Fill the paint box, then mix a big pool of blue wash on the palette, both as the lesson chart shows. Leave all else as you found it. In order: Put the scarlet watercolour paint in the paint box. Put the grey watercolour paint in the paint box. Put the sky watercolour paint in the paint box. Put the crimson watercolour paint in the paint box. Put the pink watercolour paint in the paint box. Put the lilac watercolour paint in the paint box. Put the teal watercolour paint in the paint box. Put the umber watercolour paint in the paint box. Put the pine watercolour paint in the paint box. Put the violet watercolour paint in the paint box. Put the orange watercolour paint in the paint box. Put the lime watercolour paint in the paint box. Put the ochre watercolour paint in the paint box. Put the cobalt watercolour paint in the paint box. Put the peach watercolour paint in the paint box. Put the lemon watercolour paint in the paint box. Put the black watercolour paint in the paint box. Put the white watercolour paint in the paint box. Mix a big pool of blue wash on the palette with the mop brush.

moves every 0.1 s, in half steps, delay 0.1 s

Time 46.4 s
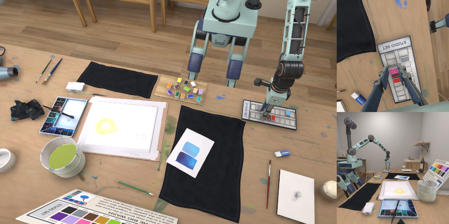C557 R606723394500600501526499597029e607597462

hold
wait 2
R500506500498500501500
R500512500
R500514500
R498514501
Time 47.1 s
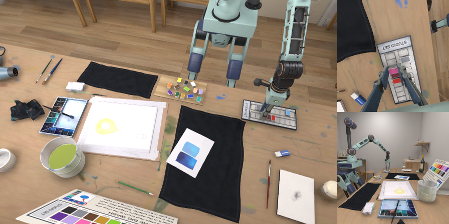C557 R606724394500600500526500597029e607598462

R500512500
R500510500
R500506500
R500504500
hold
